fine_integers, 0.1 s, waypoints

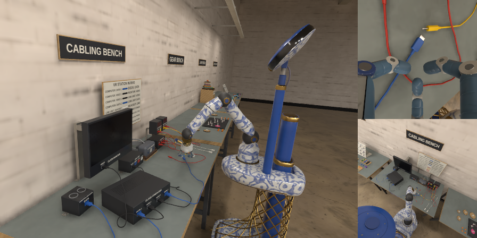R 487 79 52, 13 -53 -84, -75 -61 27, 23, tips 0 -19 133, 16 9 133, -17 10 133. Base. Camera 97 1527 702, 30 -92 -24, -95 -32 6
48723,7920,5220,24195,-10462,4696,2279,0,-1939,13271,1638,948,13279,-1714,1004,13260,0,0,0

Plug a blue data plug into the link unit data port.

48776,7793,4999,24165,-10479,4732,2311,0,-1958,13283,1669,956,13296,-1729,1012,13320,31,-69,1
